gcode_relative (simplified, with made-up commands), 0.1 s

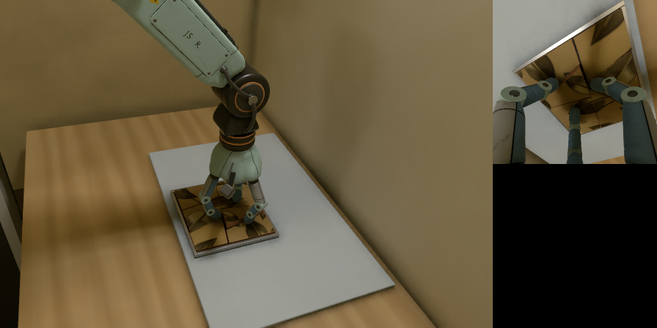R 502 -18 39, 1 0 -100, -42 91 0, 52, tips 0 -34 147, 29 17 147, -30 17 147. Base. Camera 218 -543 580, 40 70 -59, 88 -46 6

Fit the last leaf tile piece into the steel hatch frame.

G91 G1 X0.1 Y1.5 Z0.0 A0.0 B0.0 C0.0 S52.6
